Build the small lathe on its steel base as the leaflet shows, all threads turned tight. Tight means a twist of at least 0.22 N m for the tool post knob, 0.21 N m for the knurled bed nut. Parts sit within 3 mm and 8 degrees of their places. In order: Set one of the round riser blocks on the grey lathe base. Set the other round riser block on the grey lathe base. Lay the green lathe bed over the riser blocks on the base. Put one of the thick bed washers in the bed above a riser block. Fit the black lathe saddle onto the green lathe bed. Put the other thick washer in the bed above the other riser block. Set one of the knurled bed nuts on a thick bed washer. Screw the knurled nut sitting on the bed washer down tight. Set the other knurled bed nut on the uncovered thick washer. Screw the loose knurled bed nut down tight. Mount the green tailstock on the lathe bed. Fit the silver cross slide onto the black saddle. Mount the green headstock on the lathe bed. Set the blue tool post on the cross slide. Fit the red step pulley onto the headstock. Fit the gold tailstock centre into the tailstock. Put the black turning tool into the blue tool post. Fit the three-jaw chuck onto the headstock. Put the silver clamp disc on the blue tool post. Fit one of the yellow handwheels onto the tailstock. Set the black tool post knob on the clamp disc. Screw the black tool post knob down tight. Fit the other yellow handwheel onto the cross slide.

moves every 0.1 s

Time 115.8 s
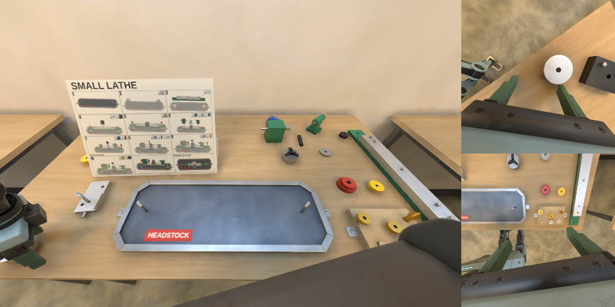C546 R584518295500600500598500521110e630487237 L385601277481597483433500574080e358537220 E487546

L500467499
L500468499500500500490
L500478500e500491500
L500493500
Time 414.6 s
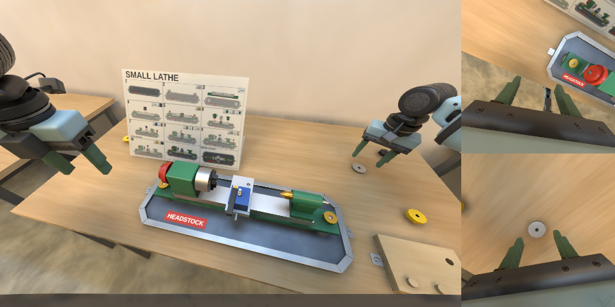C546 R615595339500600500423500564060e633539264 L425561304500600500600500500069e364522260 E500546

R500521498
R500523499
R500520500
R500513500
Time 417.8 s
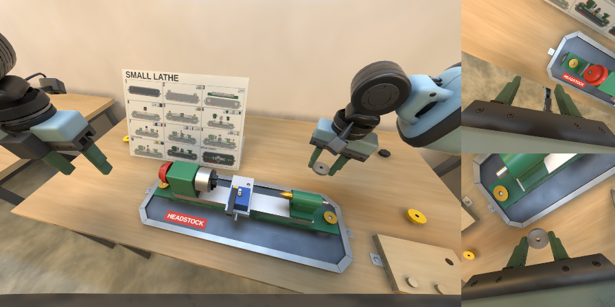C546 R558577317500600500414500551041e625532276 L425561304500600500600500500069e364522260 E500546

R452484482500496500500e475488524
R452483481499496500500e471486525
R452483481499497500500e469486524
R452483481500497500500e466485523
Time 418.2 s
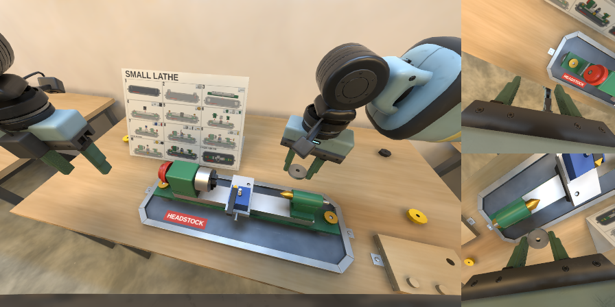C546 R537570310500600500412500547041e613526286 L425560303500600500600500500069e364522260 E500546

R452483482500496500500
R452485481500496500500
R452486482500496501500
R453489482500496501500
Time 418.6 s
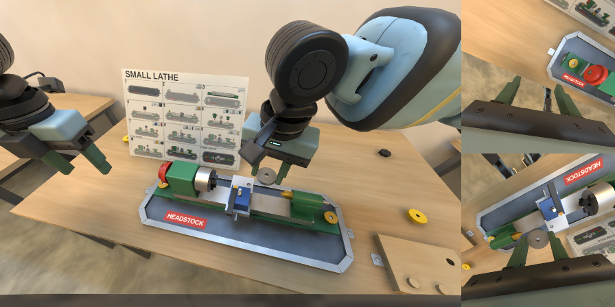C546 R516563302500600500409500541041e595520295 L425560303500600500600500500069e364522260 E500546

R458493484500497500500e460490512
R469500488499498500500e472492507
R482506493e483498504
R493507498500499500500e492504503
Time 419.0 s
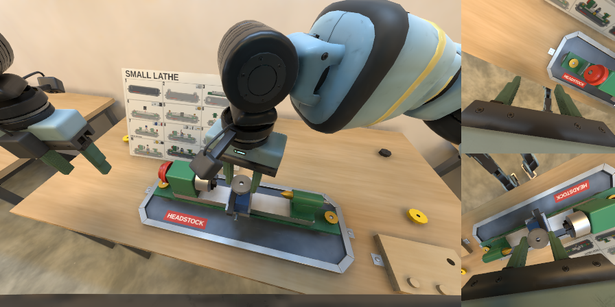C546 R505564297500600500408500539041e582517299 L425560303500600500600500500069e364522260 E500546

R499504500e500503501
hold
hold
hold
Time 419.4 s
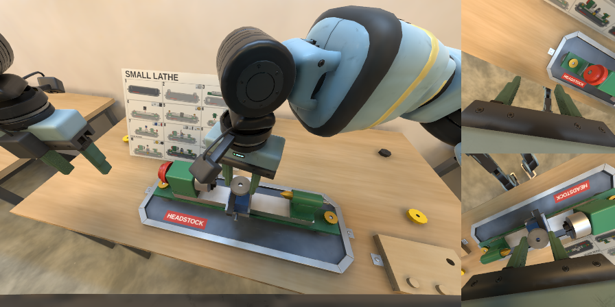C546 R505564297500600500408500538041e582518299 L425560303500600500600500500069e364522260 E500546

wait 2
R499504500
R499508500
R500509500
R500508500
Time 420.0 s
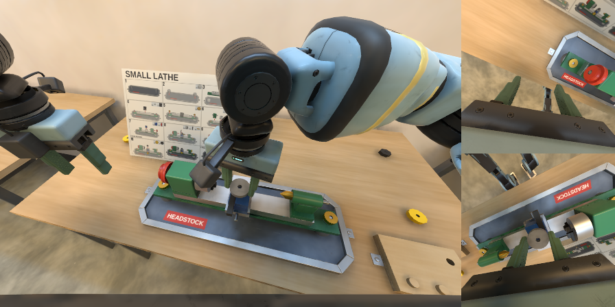C546 R505567297500600500408500538041e581520300 L425560303500600500600500500069e364522260 E500546

R500506500
R500504500
R500502500
hold
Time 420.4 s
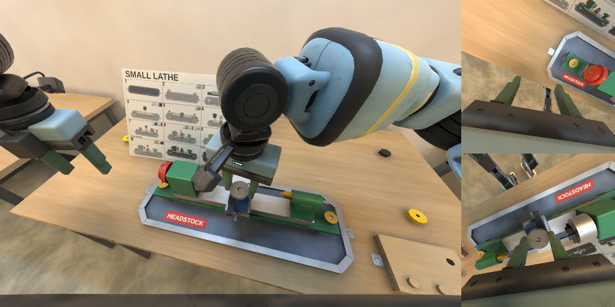C546 R505569297500600500408500538041e582521300 L425560303500600500600500500069e364522260 E500546

hold
hold
R500505500
R500509500
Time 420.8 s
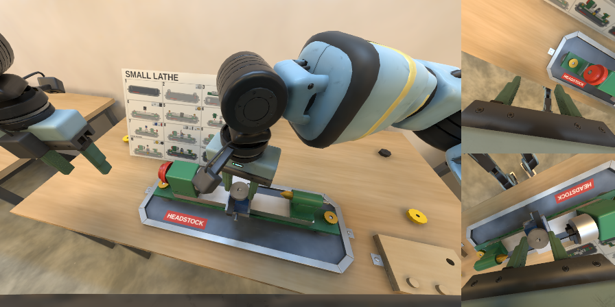C546 R505571297500600500408500538041e582521300 L425560303500600500600500500069e364522260 E500546

R500510500
R500507500
R500504500
hold
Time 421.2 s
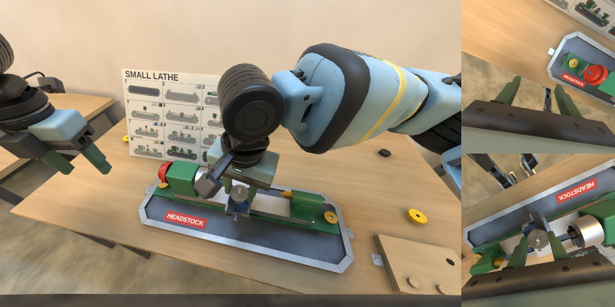C546 R505573297500600500408500538041e582523300 L425560303500600500600500500069e364522260 E500546

R500501500499500500500
hold
R500501500500500500514
hold
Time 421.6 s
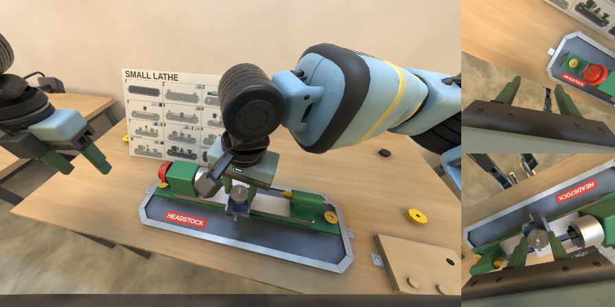C546 R505573297500600500408500538047e582523300 L425560303500600500600500500069e364522260 E500546

hold
hold
R500499500 L500499500
R500492500 L500494500
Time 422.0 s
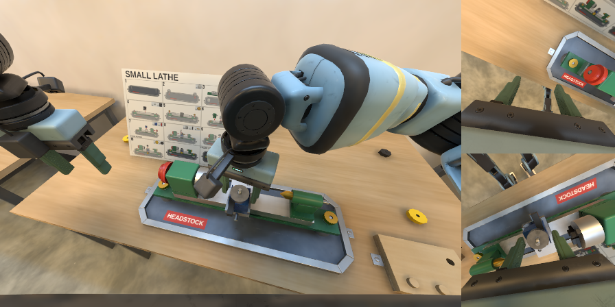C546 R505573297500600500408500538055e582523300 L425560303500600500600500500069e364522260 E500546

R501486500 L500488500
R508484505501502498500 L500488500
R518487511502505495503 L500491500
R531491520504509492500e516488493 L500495500
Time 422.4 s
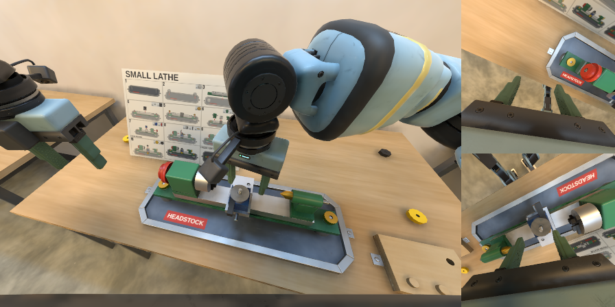C546 R510567301505600502410504543058e583520299 L425556304500600500600500500069e365520260 E500546

R541494527505512490500e520488491
R547497529507513489500e523484488
R549500528508513488500e523481486
R550503523509514488500e521478484
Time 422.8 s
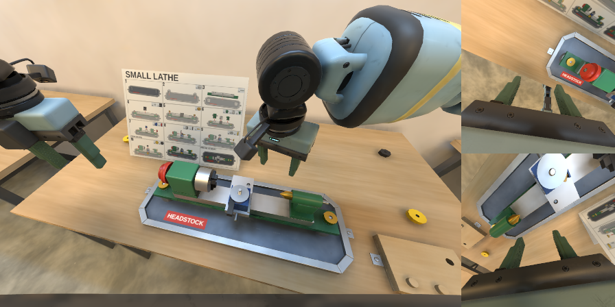C546 R530566312523597509421513560058e593513294 L425556304500600500600500500069e365520260 E500546

R552508518510514488500e522481483
R553511511511514488500e522490485
R554514505511514488500e523497486
R553516498512514489500e521493484
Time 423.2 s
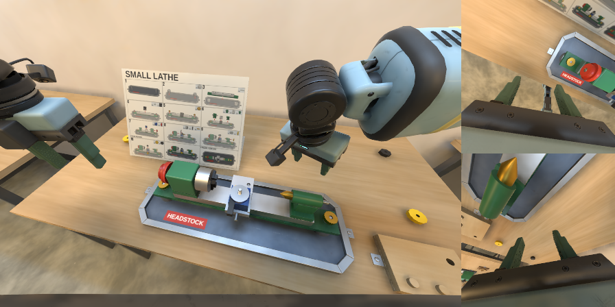C546 R554571316542589517438514577058e603508287 L425555303500600500600500500069e365520260 E500546

R551518494512513489500e520495485
R549519490512512489500e520504488
R548521487512511490500e523511488
R543519487512509492500e519513489 L501500500
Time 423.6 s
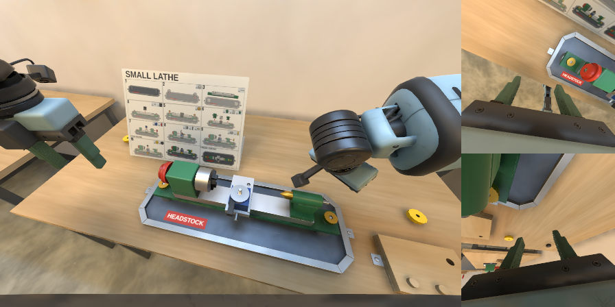C546 R575580311558578524454506589058e612509281 L425556303500600500600500500069e365520260 E500546

R537517487511508493500e517512490
R526512490508506495500
R515508494504504497500
R507503498502502498500
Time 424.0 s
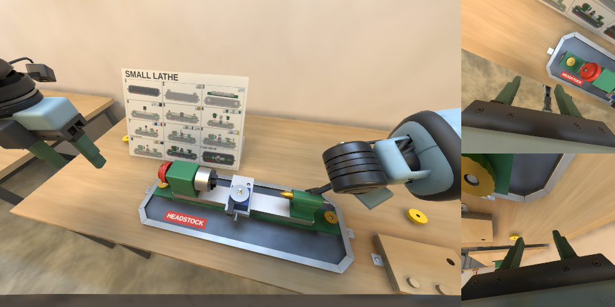C546 R584584308565571527461500592058e618513278 L425555303500600500600500500069e365520260 E500546

hold
hold
hold
B501498497
B504493490
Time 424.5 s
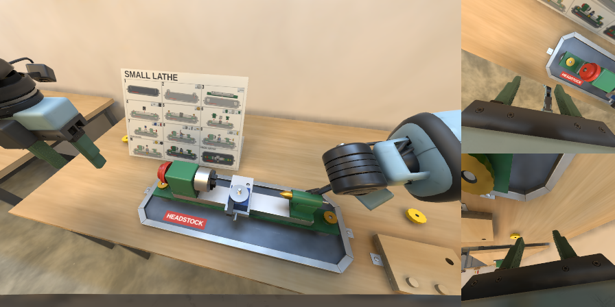C546 R585584308565571527461500592058e618514278 L426555303500600500600500500069e365520260 E500546

B508485480
B512477470
B514470462
B516467458
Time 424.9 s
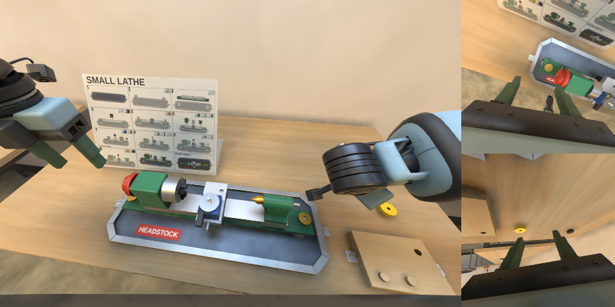C546 R585584308565571527461500592058e615514279 L425555303500600500600500500069e362520257 E500546

B516468458
B514471462
B512476469
B508483478
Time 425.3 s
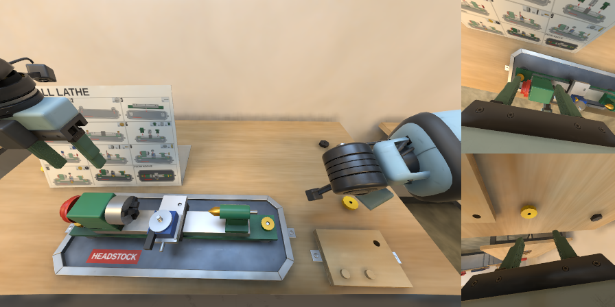C546 R584584308565571527461500592058e616514278 L425555303499600500600501500069e363520259 E500546

B504492488
hold
hold
hold
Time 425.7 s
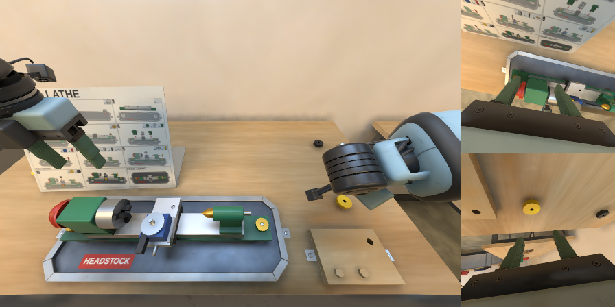C546 R585584308565571528461500592058e619514278 L425555303500600500600500500069e365520261 E500546

hold
R501501500
hold
hold
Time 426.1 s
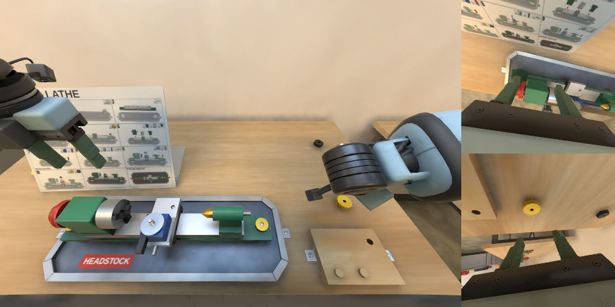C546 R584584308565571527461500592058e618514278 L425555303500600500600500500069e365520260 E500546

hold
hold
R501510500
R501520499
R502529499
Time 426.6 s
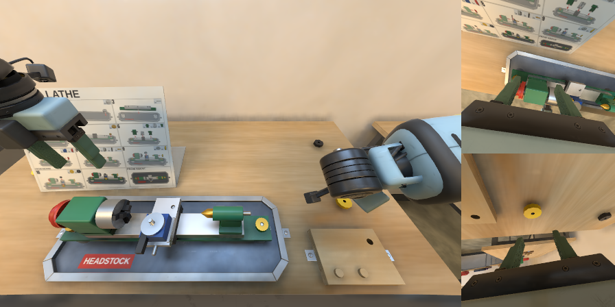C546 R585588308565571527461500592058e618516279 L425555303500600500600500500069e365520260 E500546

R502532500
R501531500
R500524499
R500515500
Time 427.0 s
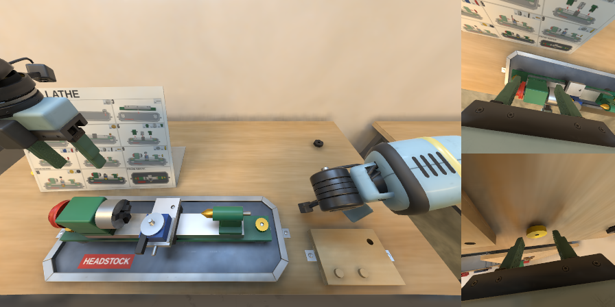C546 R585601307565571527461500592058e616523283 L425555303500600500600500500069e365520260 E500546

R500506500
hold
hold
R500500500500500500460
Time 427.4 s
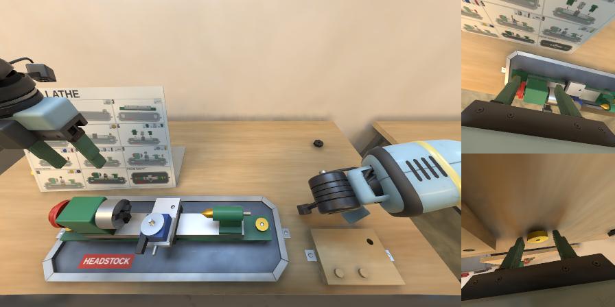C546 R585602307565571528461500592058e616524283 L425555303500600500600500500069e365520260 E500546

R500500500500500500460
R500500500500500500460
R499500500500500500460
R500500500500500500490
R500500500500500500490
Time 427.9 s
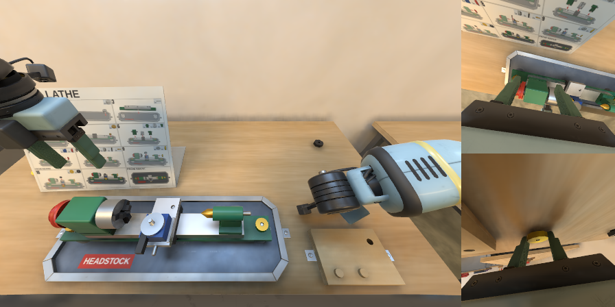C546 R585602307565571528461500592038e616524283 L425555303500600500600500500069e365520260 E500546

R500500500500500500490
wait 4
R500492500e499491498
R499484499499500501500e502487495
R493480497499501505500
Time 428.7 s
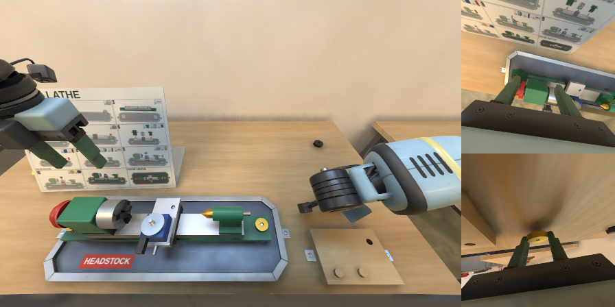C546 R585599307565571527461500592038e616522282 L425555303500600500600500500069e365520260 E500546

R485480495498503511500
R473478492497505519500
R463479488495507526500
R458479485494508530500
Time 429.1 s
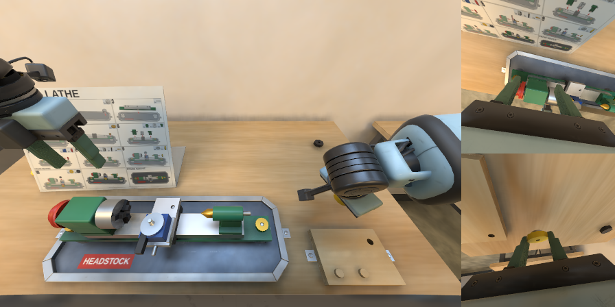C546 R574590304546587520468495595038e621517277 L425555303500600500600500500069e365520260 E500546

R456480485493509530500e513496485
R456481485491509530500e511498487
R456480486490510530500e509502489
R455480486489510530500e510505490
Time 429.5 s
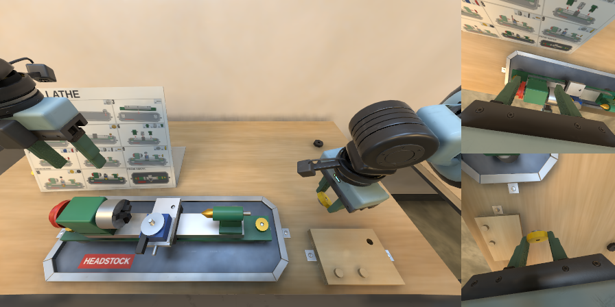C546 R558583298511599507482495598038e625517271 L425555303500600500600500500069e365520260 E500546

R455480485488510529500
R456478485487510528500
R456478486486509528500
R455478486485509528500
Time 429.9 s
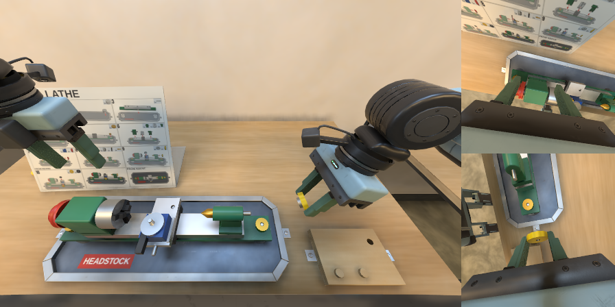C546 R537572291465593490497510599038e628520269 L425555303500600500600500500069e365520260 E500546

R456480486484509527500e502513501
R458483488485508525500e501513503
R463489490487506521500e499513506
R473499494491504514500e497512507
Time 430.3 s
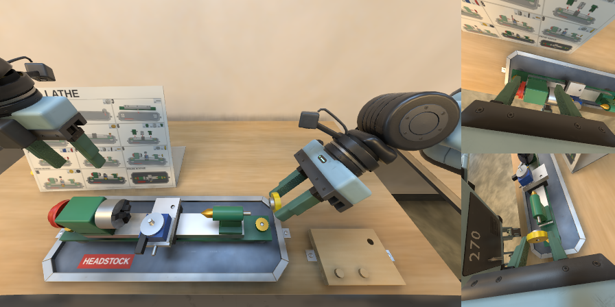C546 R519565286434572478501530595038e628526271 L425555303500600500600500500069e365520260 E500546

R482507497495502507500
R490508499
R496504500
hold
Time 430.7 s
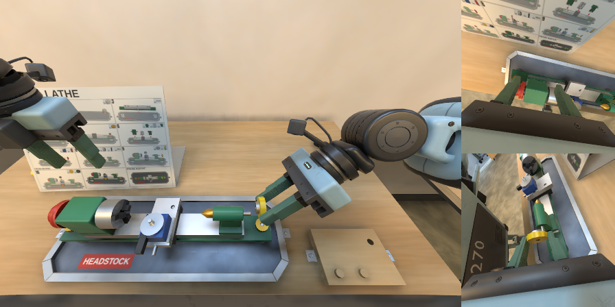C546 R514567285429566476501534594038e626528273 L425555303500600500600500500069e365520260 E500546

hold
hold
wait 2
R500507500
R500513500
